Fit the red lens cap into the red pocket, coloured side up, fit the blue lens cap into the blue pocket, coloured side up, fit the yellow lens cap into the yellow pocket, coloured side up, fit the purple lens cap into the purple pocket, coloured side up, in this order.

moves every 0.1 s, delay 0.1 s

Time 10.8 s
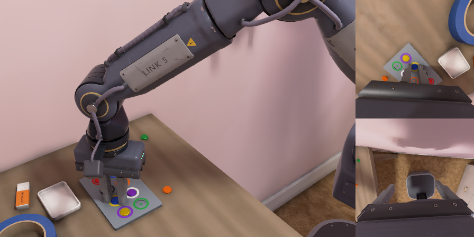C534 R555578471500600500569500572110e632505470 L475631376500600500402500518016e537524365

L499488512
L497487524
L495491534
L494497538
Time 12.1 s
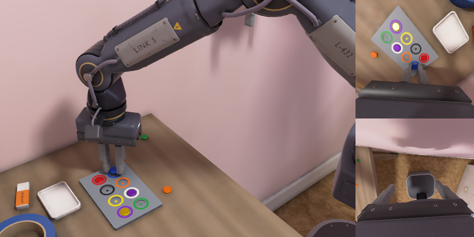C534 R555578471500600500569500572110e632505470 L472630395500600500402500518016e534527374

L501502500
L501502500
L501502500
hold
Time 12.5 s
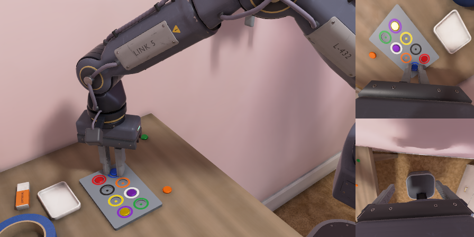C534 R555578471500600500569500572110e632505470 L472631395500600500402499518016e533527374

hold
L501499500
L501498500500501500510
hold
L501499500500500500500
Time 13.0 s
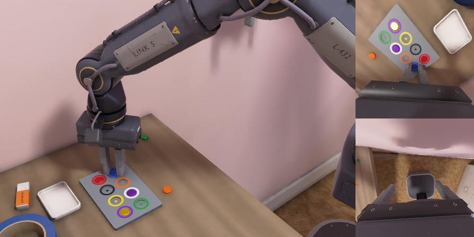C534 R555578471500600500569500572110e632505470 L472631395500600500402500519016e533527374

hold
hold
hold
L501498500
L501495500
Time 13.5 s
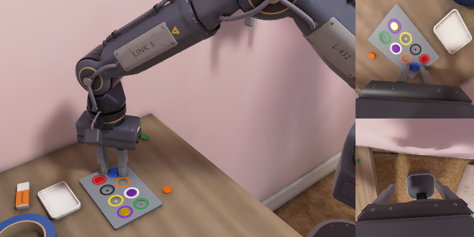C534 R555578471500600500569500572110e632505470 L472631395500600500402500519026e533527374

L502492499
L505490491
L508489481
L512490468
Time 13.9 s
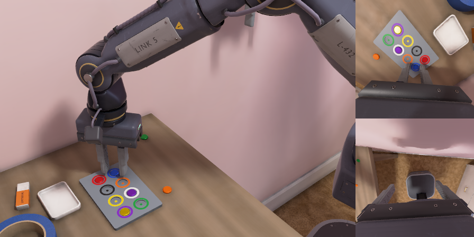C534 R555578471500600500569500572110e632505470 L473628391500600500402500519026e536524371

L515492458
L515497457
L514502463
L510506474
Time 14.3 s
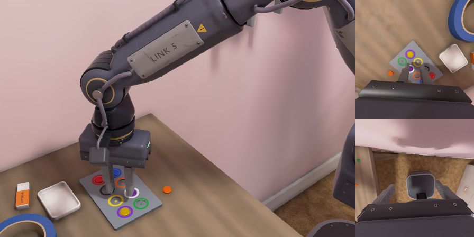C534 R555578471500600500569500572110e632505470 L479627373500600500402500519026e541520363

L505508487
L503506495
hold
hold
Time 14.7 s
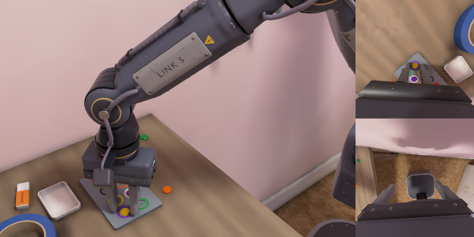C534 R555578471500600500569500572110e632505470 L480629369500600500402500519026e541521362

hold
L501501500
L500504500
L501505500
L501503500
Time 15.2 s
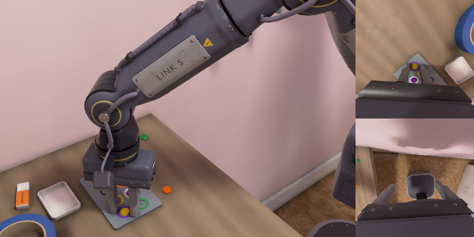C534 R555578471500600500569500572110e632505470 L480631369500600500402500519026e540522362

hold
hold
L501499500500500500483
hold
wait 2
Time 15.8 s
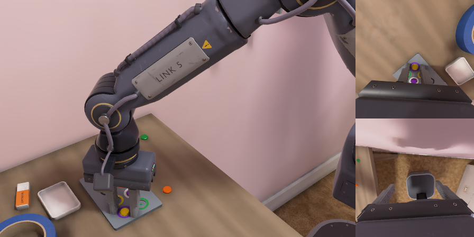C534 R555578471500600500569500572110e632505470 L480631369500600500402500519026e540522362

hold
hold
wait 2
L501496500500500500504
L501493501
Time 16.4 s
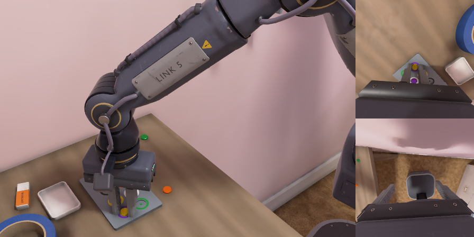C534 R555578471500600500569500572110e632505470 L480631369500600500402500519017e540522362

L498489504
L495488508
L492492513
L490497515
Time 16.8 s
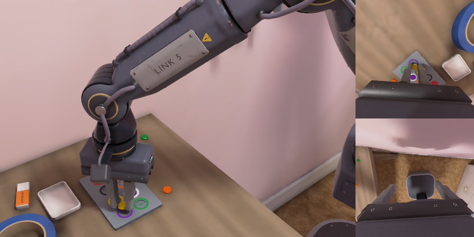C534 R555578471500600500569500572110e632505470 L478627372500600500402500519017e540521363

L492503511
L496506506
L499504503500500501500
hold
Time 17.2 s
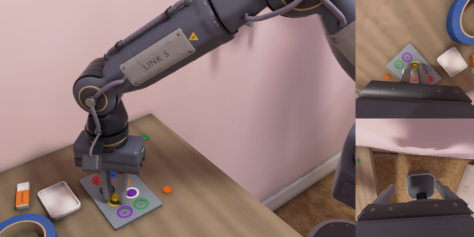C534 R555578471500600500569500572110e632505470 L475629376500600500402500519017e538524365

hold
hold
L501501500
L500502500
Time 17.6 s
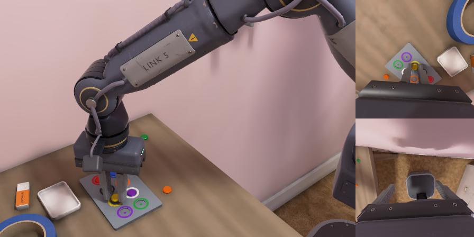C534 R555578471500600500569500572110e632505470 L475629376500600500402500519017e538524365

L500502500
L501502500
L502502500
L501502500
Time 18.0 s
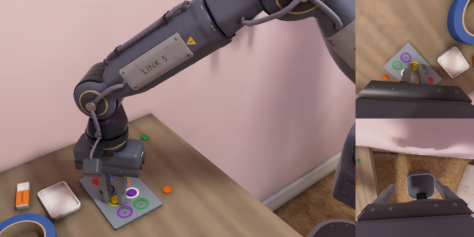C534 R555578471500600500569500572110e632505470 L475631376500600500402500519017e537524365

hold
hold
L501499500
L501498500500500500510
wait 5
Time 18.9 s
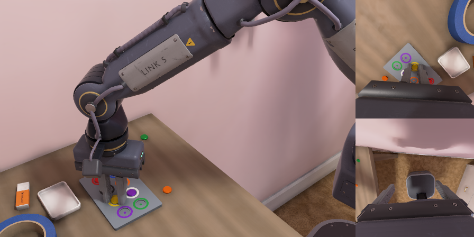C534 R555578471500600500569500572110e632505470 L475631376500600500402500519017e537525365

hold
hold
hold
L501496500
L502493500
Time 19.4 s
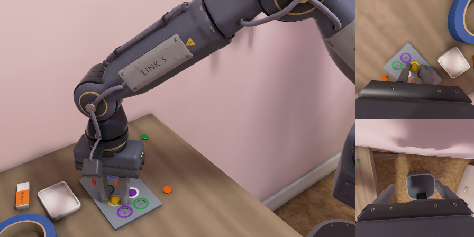C534 R555578471500600500569500572110e632505470 L475631376500600500402500519027e537524365

L506490503
L510489506
L513492509
L515497511
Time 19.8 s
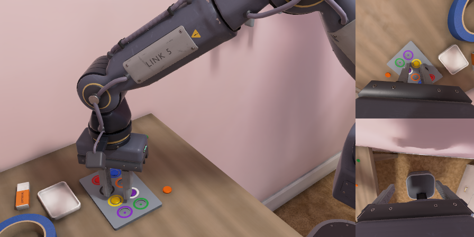C534 R555578471500600500569500572110e632505470 L478627378500600500402500519027e540521365

L512503509
L508506504
L504505502
hold
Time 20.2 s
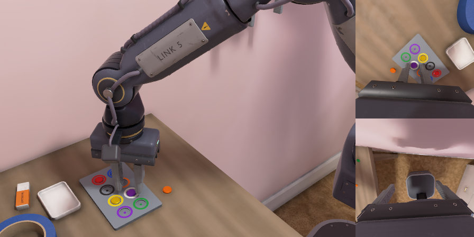C534 R555578471500600500569500572110e632505470 L482629381500600500402500519027e541520366

hold
hold
L502501500
L502504500
L501505500
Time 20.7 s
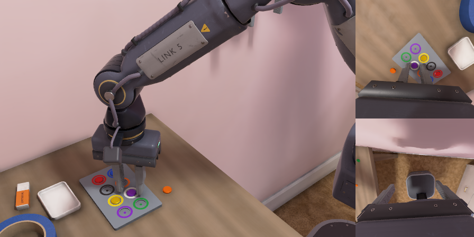C534 R555578471500600500569500572110e632505470 L482630381500600500402500519027e540521366

L500503500
L501501500
hold
hold
L501499500500500500483
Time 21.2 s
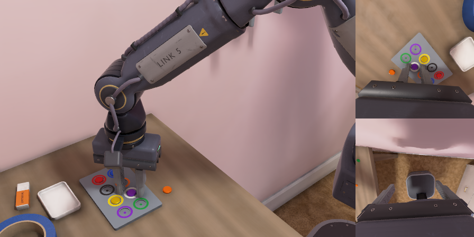C534 R555578471500600500569500572110e632505470 L482631381500600500402500519027e540521366

hold
hold
hold
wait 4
L502496500500500500504
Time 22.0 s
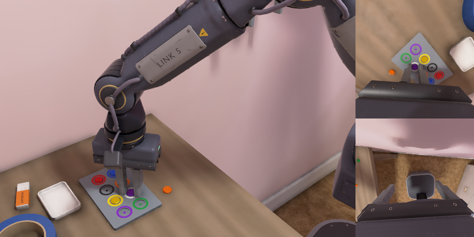C534 R555578471500600500569500572110e632505470 L482631381500600500402500519017e540521366

L501492499
L500489493
L499488485
L498492478
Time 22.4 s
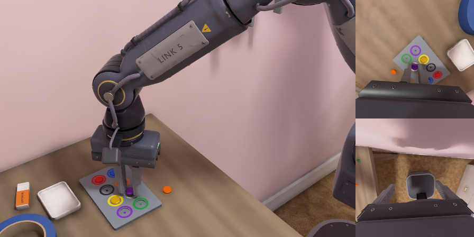C534 R555578471500600500569500572110e632505470 L482628378500600500402500519017e542520365

L497497475
L498503480
L500506489
L501505495
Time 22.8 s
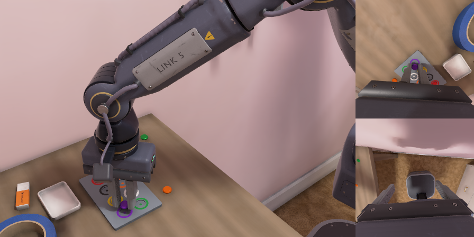C534 R555578471500600500569500572110e632505470 L480629370500600500402500519017e541521362

hold
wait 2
L501500500
L500502500
L501503500
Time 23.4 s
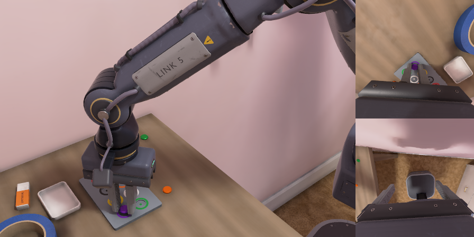C534 R555578471500600500569500572110e632505470 L480630369500600500402500519017e541521362

L501502500
L501502500
L501502500
hold
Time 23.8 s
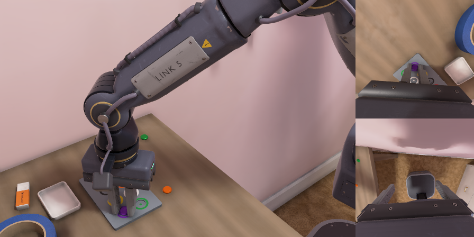C534 R555578471500600500569500572110e632505470 L480631369500600500402500519017e540522362

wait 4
L501498500500500500510
hold
hold
hold
